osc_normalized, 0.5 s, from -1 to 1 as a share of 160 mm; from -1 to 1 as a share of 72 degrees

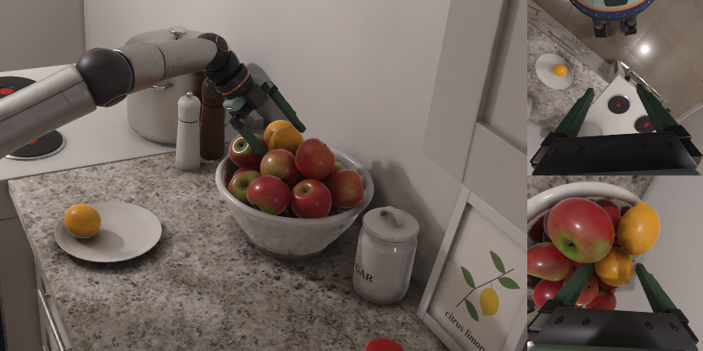R 560 -633 182, 17 -64 -75, 81 -34 48, 80. L 347 -21 353, 0 0 -100, 0 100 0, 80. Camera -765 -993 920, 82 25 -51, 33 -94 7

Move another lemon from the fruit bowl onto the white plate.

[0.010, -0.034, -0.042, 0.000, 0.002, -0.001, -0.92, 0.000, 0.000, 0.000, 0.000, 0.000, 0.000, -1.00]
